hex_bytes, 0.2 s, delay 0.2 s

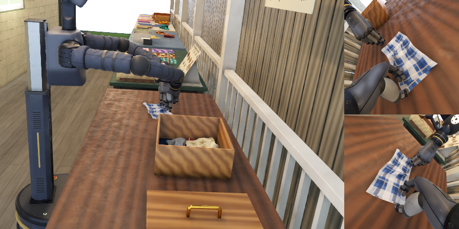R 33 632 1888, 3 99 -16, -19 16 97, 27, tips 15 26 125, 24 68 126, 7 68 125, -10 40 66, -21 39 59. L -14 668 2119, -3 99 15, -19 -15 97, 26, tips 15 -26 124, 24 -67 125, 6 -67 125, -10 -40 66, -22 -39 59. Base. Camera 686, 3 33 94, 100 -8 0

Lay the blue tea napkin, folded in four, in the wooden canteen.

7FD815875800800800B72800800800800800800800800800800800800800800800800800800800800800B6F800800800800800800800800800800800800800800800800800800
